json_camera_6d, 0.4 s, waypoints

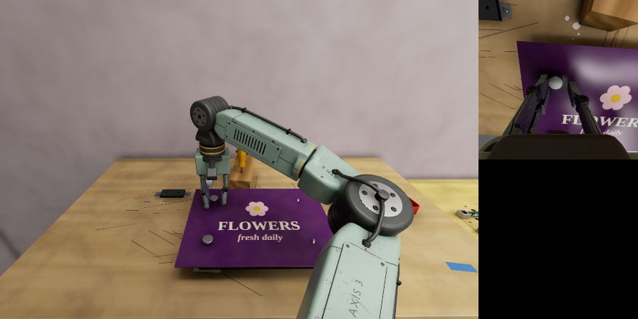R -68 109 620, -1 88 48, 100 -2 6, 34. Base. Camera 478, 0 -88 -48
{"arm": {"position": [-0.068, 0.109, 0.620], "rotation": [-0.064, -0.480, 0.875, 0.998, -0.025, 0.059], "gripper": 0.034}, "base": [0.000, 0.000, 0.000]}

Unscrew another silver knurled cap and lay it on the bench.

{"arm": {"position": [-0.081, 0.107, 0.623], "rotation": [-0.060, -0.477, 0.877, 0.998, -0.028, 0.053], "gripper": 0.033}, "base": [0.000, 0.000, -0.001]}
